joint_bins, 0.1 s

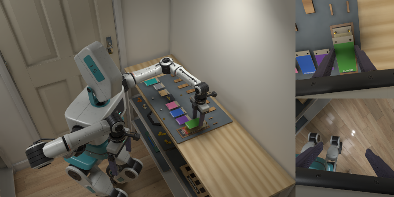R joints -10 134 46 119 -38 90 -128, 297 -224 249, 0 0 -100, 0 -100 0, 128. L joints 102 48 -98 83 98 -93 82, 525 304 71, 0 0 -100, 74 -68 0, 57. Torso joints 244. Base. Camera 726 -838 1308, -31 67 -68, 92 39 -3

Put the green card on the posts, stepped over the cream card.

128 128 128 128 128 128 128 255 127 126 128 119 127 128 121 102 128 128 128 128
